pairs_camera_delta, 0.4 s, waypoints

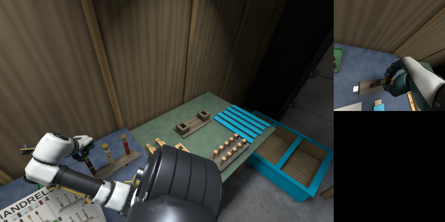R -353 189 637, -1 77 64, -9 -63 77, 16, tips 15 29 124, 24 59 126, 6 61 125, -10 42 56, -22 42 51. Base. Head -79 40. Camera 1559, 0 -77 -64

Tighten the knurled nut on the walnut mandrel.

position x=+0 y=+1 z=-1 rotation rx=+0.4 ry=+9.6 rz=+7.2 grip=-14 thumb thumb_x=+2 thumb_y=+15 thumb_z=-4 index index_x=-1 index_y=-8 index_z=-3 middle middle_x=-1 middle_y=-8 middle_z=-4 ring ring_x=+0 ring_y=+0 ring_z=+1 little little_x=+1 little_y=+0 little_z=+0 | base forward=+0 left=+0 turn_left=+0.0 | head pan=+0.1 tilt=+0.0
